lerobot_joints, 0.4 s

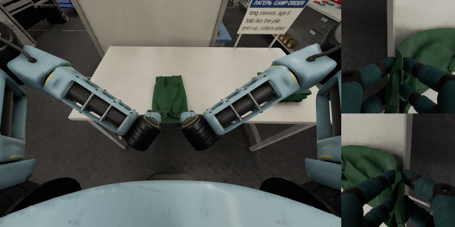R joints 113 23 -121 142 -127 80 127, 367 -67 91, 60 0 -80, -80 0 -60, 0, tips 19 -7 132, 19 9 133, -19 7 134, -19 -8 133. L joints 112 23 -120 142 -127 81 127, 366 68 90, 60 0 -80, 80 0 60, 0, tips 18 9 130, 19 -7 130, -19 -8 130, -19 8 130. Torso joints 642. Base. Head 0 57. Camera 123 0 528, 54 0 -84, 0 -100 0
{"right_j1.pos": 113.1, "right_j2.pos": 22.6, "right_j3.pos": -120.6, "right_j4.pos": 142.4, "right_j5.pos": -126.8, "right_j6.pos": 79.9, "right_j7.pos": 126.6, "right_grip.pos": 0, "right_thumb_x.pos": 18.7, "right_thumb_y.pos": -6.9, "right_thumb_z.pos": 132.0, "right_index_x.pos": 18.6, "right_index_y.pos": 8.6, "right_index_z.pos": 132.7, "right_middle_x.pos": -18.6, "right_middle_y.pos": 7.5, "right_middle_z.pos": 133.5, "right_ring_x.pos": -18.6, "right_ring_y.pos": -8.4, "right_ring_z.pos": 133.2, "left_j1.pos": 112.4, "left_j2.pos": 22.6, "left_j3.pos": -120.4, "left_j4.pos": 142.3, "left_j5.pos": -127.0, "left_j6.pos": 80.6, "left_j7.pos": 126.7, "left_grip.pos": 0, "left_thumb_x.pos": 18.3, "left_thumb_y.pos": 9.4, "left_thumb_z.pos": 129.8, "left_index_x.pos": 18.6, "left_index_y.pos": -6.9, "left_index_z.pos": 130.1, "left_middle_x.pos": -18.6, "left_middle_y.pos": -8.2, "left_middle_z.pos": 130.2, "left_ring_x.pos": -18.6, "left_ring_y.pos": 8.1, "left_ring_z.pos": 129.9, "t1.pos": 641.9, "forward.pos": 0.0, "left.pos": 0.0, "turn_left.pos": 0.0, "pan.pos": 0.0, "tilt.pos": 57.3}

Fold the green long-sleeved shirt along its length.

{"right_j1.pos": 116.2, "right_j2.pos": 28.6, "right_j3.pos": -112.7, "right_j4.pos": 139.7, "right_j5.pos": -105.9, "right_j6.pos": 74.6, "right_j7.pos": 112.8, "right_grip.pos": 0, "right_thumb_x.pos": 18.7, "right_thumb_y.pos": 20.5, "right_thumb_z.pos": 114.4, "right_index_x.pos": 18.6, "right_index_y.pos": -31.0, "right_index_z.pos": 103.0, "right_middle_x.pos": -18.6, "right_middle_y.pos": -33.6, "right_middle_z.pos": 102.5, "right_ring_x.pos": -18.6, "right_ring_y.pos": 33.1, "right_ring_z.pos": 102.3, "left_j1.pos": 115.5, "left_j2.pos": 30.1, "left_j3.pos": -112.7, "left_j4.pos": 140.5, "left_j5.pos": -106.8, "left_j6.pos": 75.2, "left_j7.pos": 112.7, "left_grip.pos": 0, "left_thumb_x.pos": 18.3, "left_thumb_y.pos": -13.4, "left_thumb_z.pos": 117.1, "left_index_x.pos": 18.6, "left_index_y.pos": 25.2, "left_index_z.pos": 107.1, "left_middle_x.pos": -18.6, "left_middle_y.pos": 24.7, "left_middle_z.pos": 107.2, "left_ring_x.pos": -18.6, "left_ring_y.pos": -24.5, "left_ring_z.pos": 107.1, "t1.pos": 642.7, "forward.pos": 0.1, "left.pos": 0.0, "turn_left.pos": 0.0, "pan.pos": 0.0, "tilt.pos": 57.3}
